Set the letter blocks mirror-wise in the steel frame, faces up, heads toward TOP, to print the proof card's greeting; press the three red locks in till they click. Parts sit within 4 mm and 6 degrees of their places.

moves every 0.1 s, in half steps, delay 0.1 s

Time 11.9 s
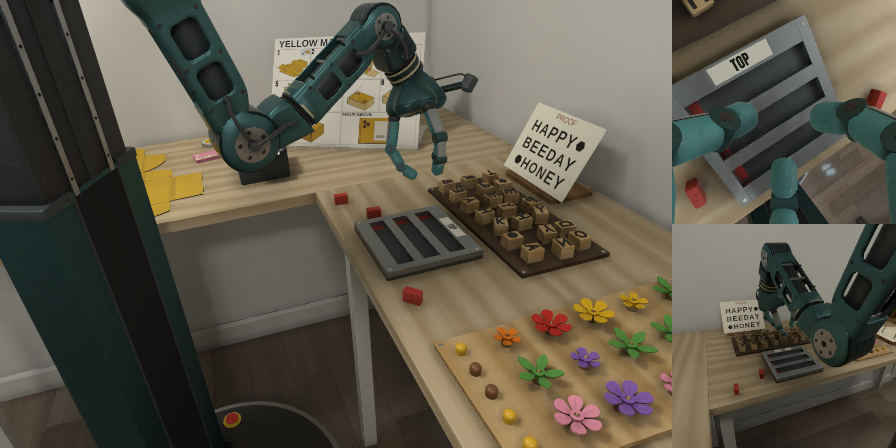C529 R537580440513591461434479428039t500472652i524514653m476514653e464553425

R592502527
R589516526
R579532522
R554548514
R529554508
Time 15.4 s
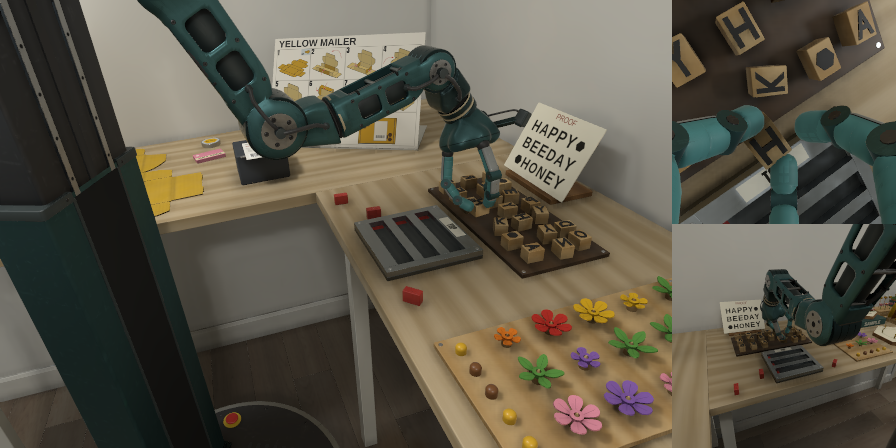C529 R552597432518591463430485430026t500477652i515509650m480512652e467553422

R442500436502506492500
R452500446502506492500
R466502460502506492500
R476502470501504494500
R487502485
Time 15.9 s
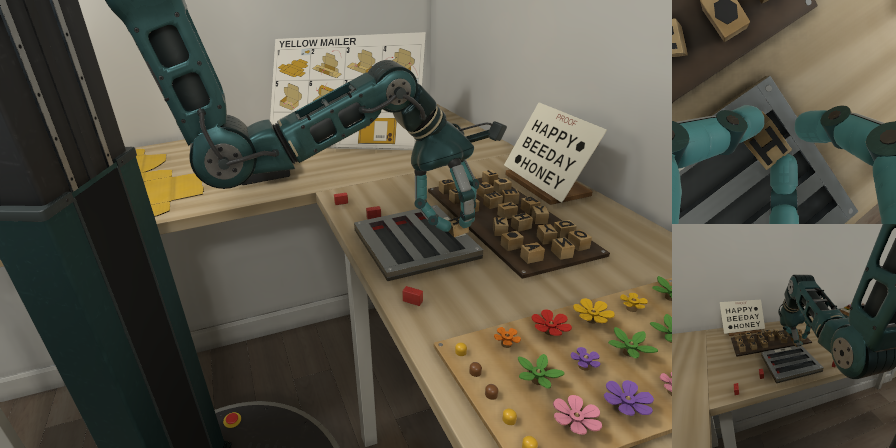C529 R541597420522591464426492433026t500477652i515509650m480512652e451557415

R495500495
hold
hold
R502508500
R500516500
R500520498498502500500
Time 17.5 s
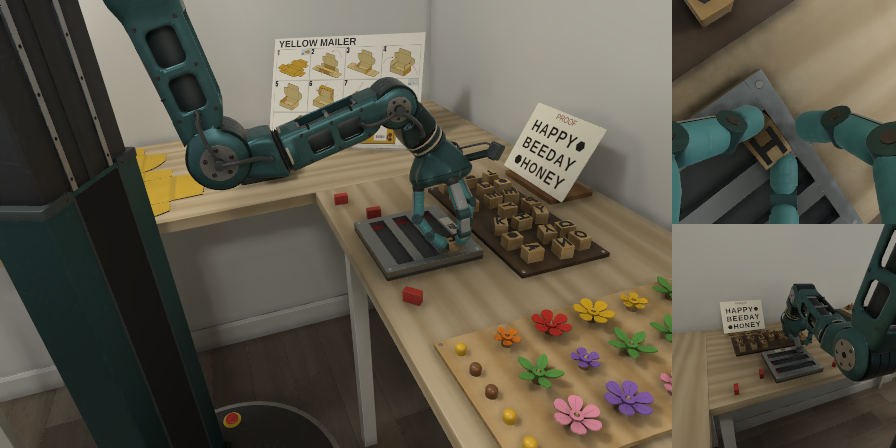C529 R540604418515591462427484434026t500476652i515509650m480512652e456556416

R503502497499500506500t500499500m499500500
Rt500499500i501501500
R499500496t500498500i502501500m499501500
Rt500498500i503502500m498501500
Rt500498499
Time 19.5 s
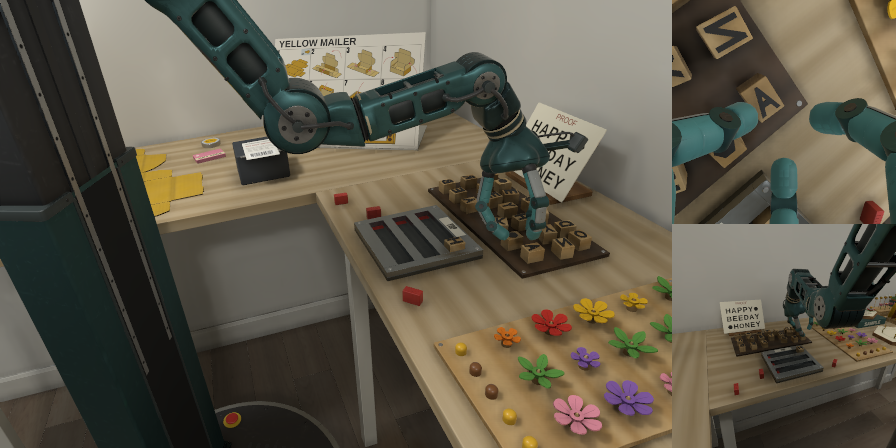C529 R567598412508591460424479438039t500472652i524514652m476514653e483545417

R519500496
hold
R500500500
hold
R498502500
R499512494
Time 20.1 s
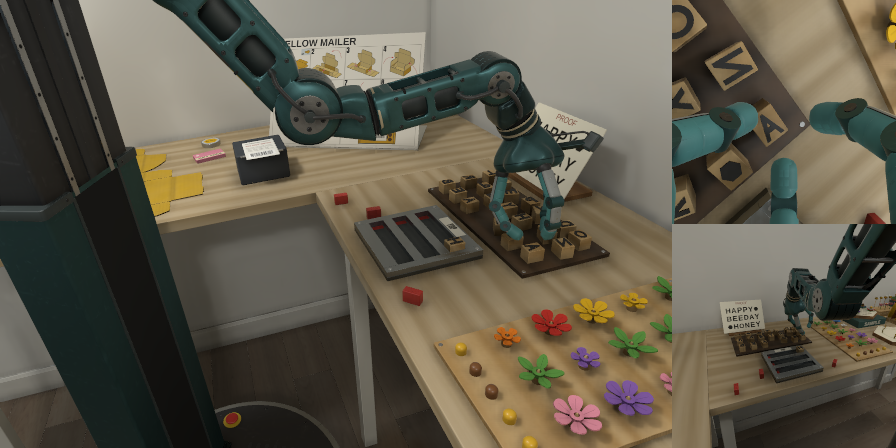C529 R569598411508591460424479439039t500472652i524514652m476514653e485544417

R501522488
R503524488
R502522492
R501516496
R498512498t500502500i498499500m503498500
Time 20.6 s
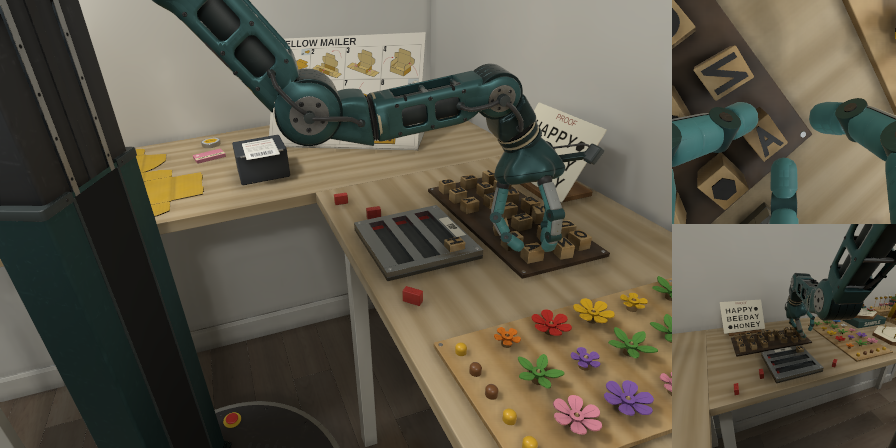C529 R569603409508591460424479439039t500472652i524514652m476514653e486544416

R500506500t500504500i496498500m505497500
R500504500
Rt500501500i499499500m502499499
Rt500503499i496497498m506497497
hold
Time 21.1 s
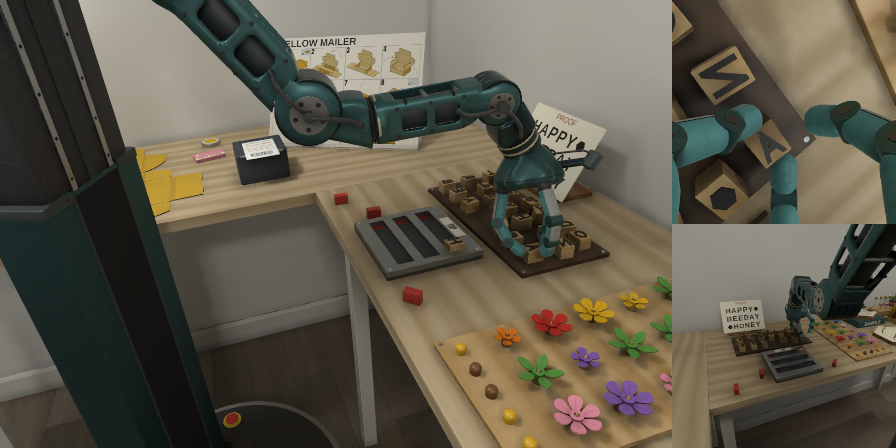C529 R569604409508591460424480439032t500475652i520512652m479512653e486544416

Rt500505498i496497498
hold
Rm504497499
Rt500504499
R500490500
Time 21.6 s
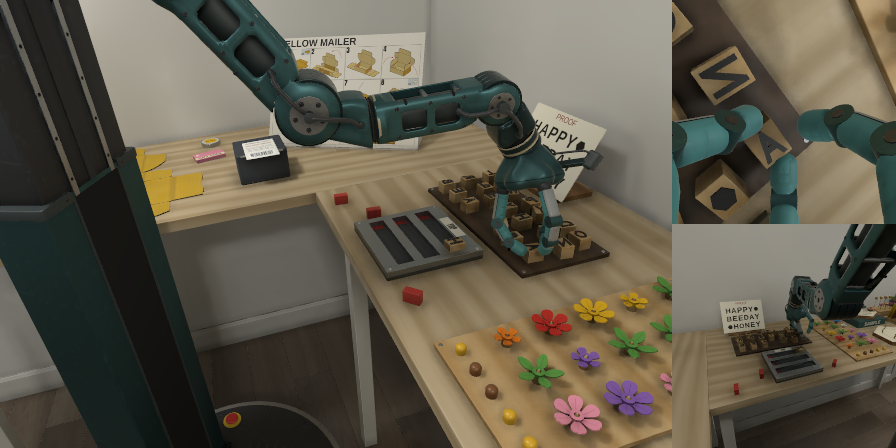C529 R569604409508591460424480438027t500476652i516509650m480512652e486544416

R498480500
R493466503500500498500
R482458508501498496500
R456466523501498494500
R427484535502496492500
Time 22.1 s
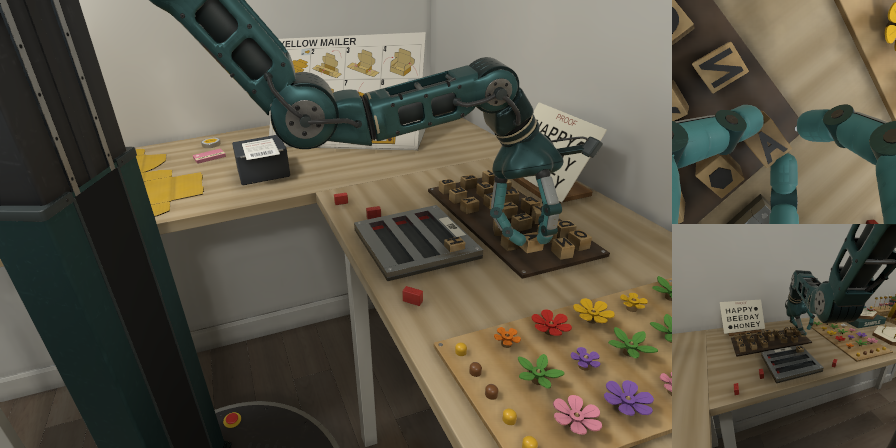C529 R567597410510591461424481438027t500476652i516509650m480512652e480547416

R406496545502496492500
R402500546502496490500
R413502542502496490500
R427504535502496492500
R447506527501498494500
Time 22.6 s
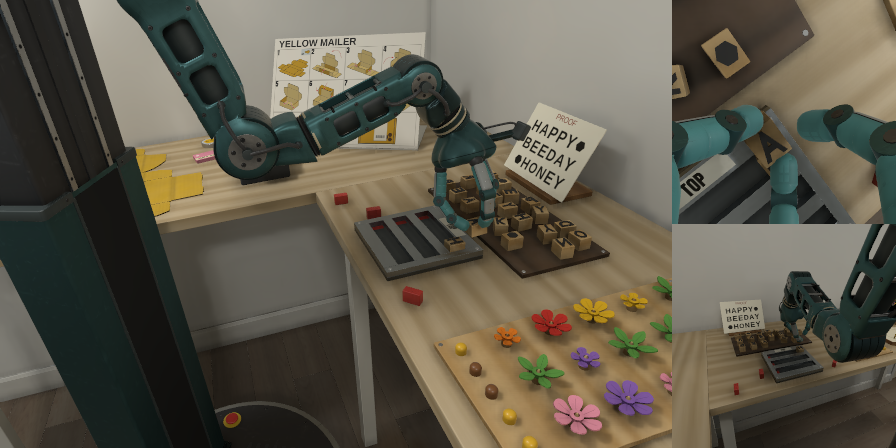C529 R545596421519591463425489435027t500476652i516509650m480512652e456556417

R463510518501498496500
R481508510
hold
hold
hold
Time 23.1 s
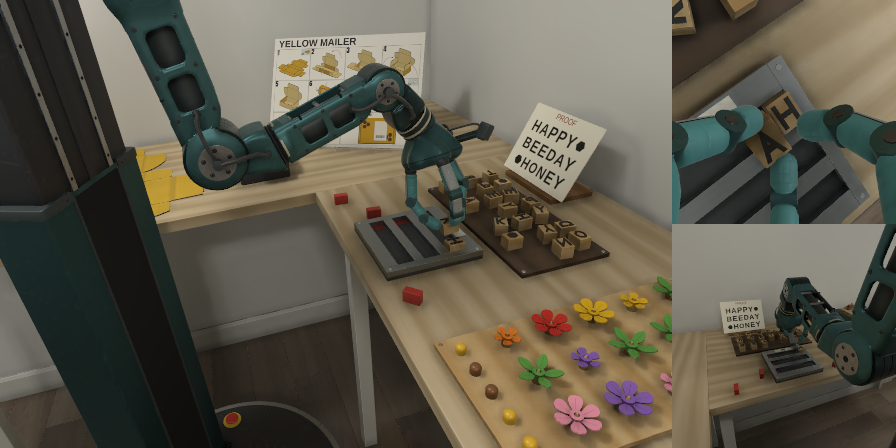C529 R538597424522590464426491434027t500476652i516509650m480512652e450557416

R500512502
R500524502
R500526502
R500518502
R496508499
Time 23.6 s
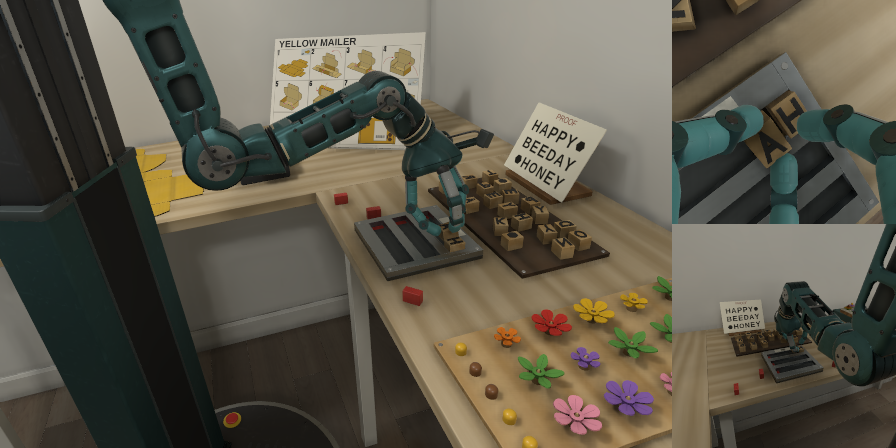C529 R538601425522591464426491434027t500476652i516509650m480512652e450557416

R494504499
R498504498500500502500
R502506498498500508500
R507508495496500518500
R509510496495500523500t500503499m503498499
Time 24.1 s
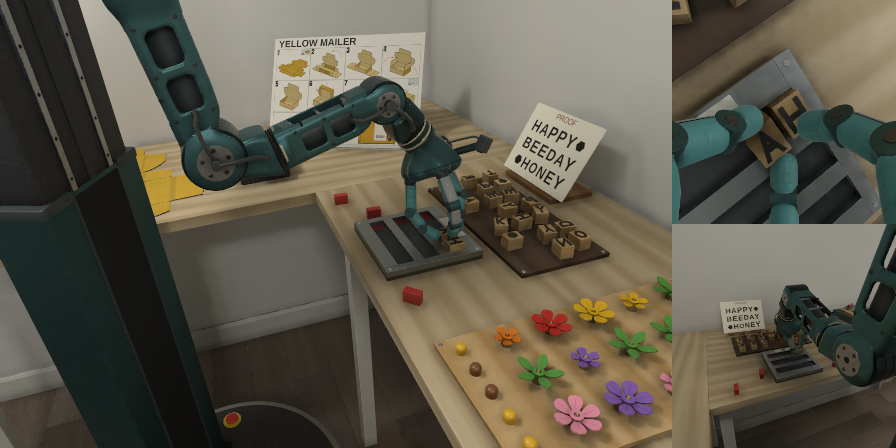C529 R538603424519591463426488434027t500476652i516509650m480511652e453557417

R507508495496500518500t500501500m501499500
R503502497t500499500i501500500m499500500
Ri501501500m499501500
R498498498t500498500i502501500m498501500
R500500498t500498500i503501500
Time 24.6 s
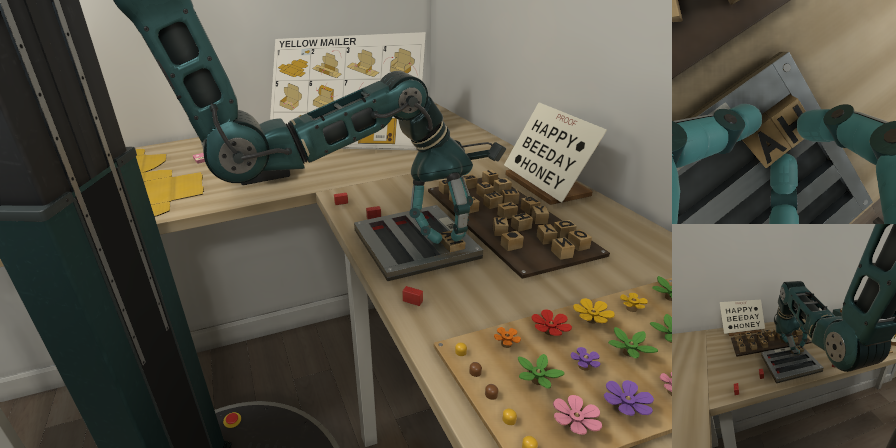C529 R539604424510591461428479434030t500474652i517510650m479512653e457556418

hold
hold
Ri502501501m498501500
hold
R500494500
R500486500500498500500i502501501
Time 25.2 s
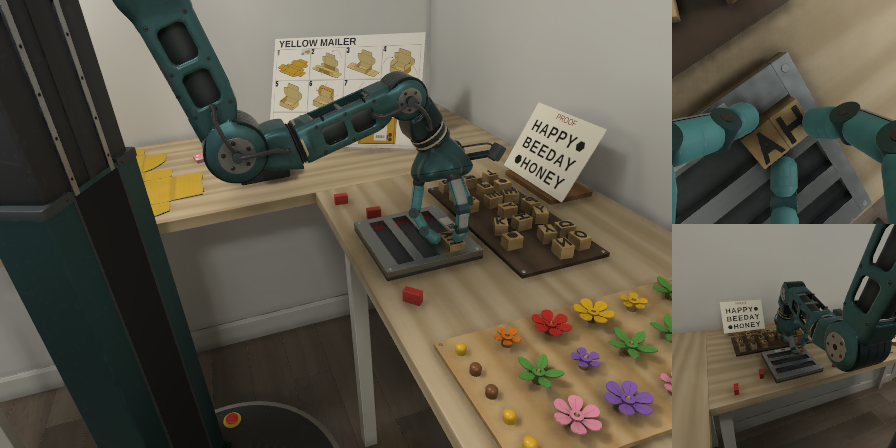C529 R539604423510591461428480434035t500473652i520511651m476514653e457556418

R500470500498486500500i503502501
R502456500498472498500
R502438502498460498500i503501501
R507426504498452498500
R520416511498444498500
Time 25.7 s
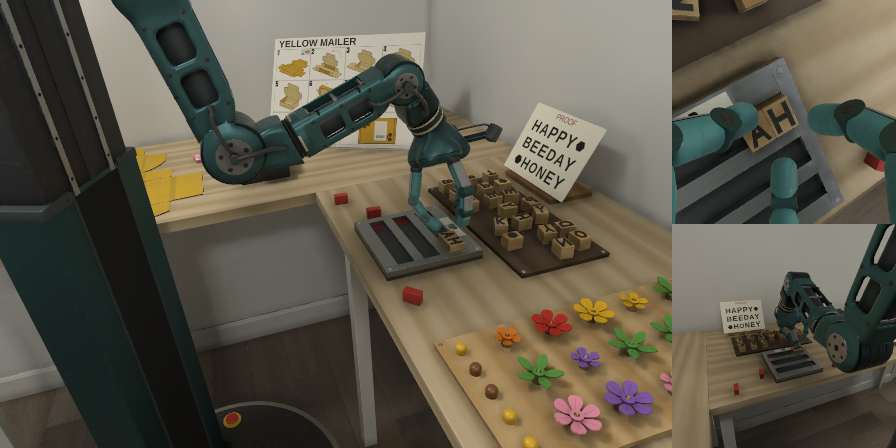C529 R540593424520591463443480420038t500473652i523513652m476514653e457556417

R538418523499438496500
R562444536497434495500
R582476547497432497500
R591496553497432497500
R592500555499432496500
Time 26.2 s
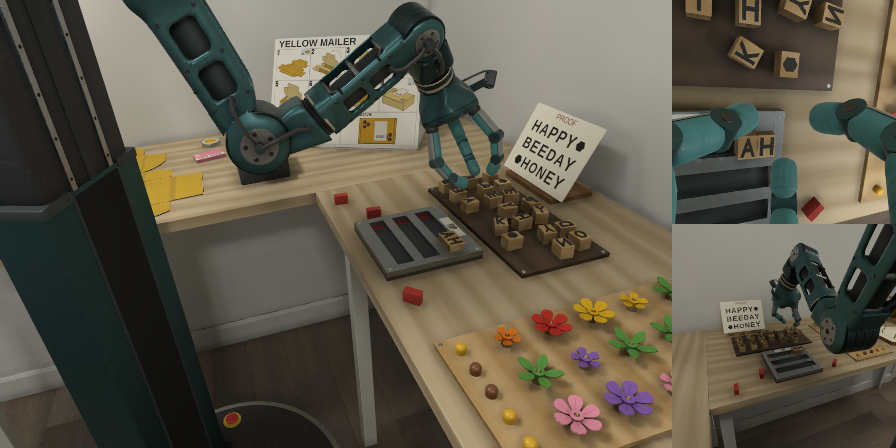C529 R554579432540589478494479402038t500473652i524514652m476514653e473551418

R589500552499432496500
R587498552499434496500
R576500545499440496500
R563500539499446496500
R549500529499454496500
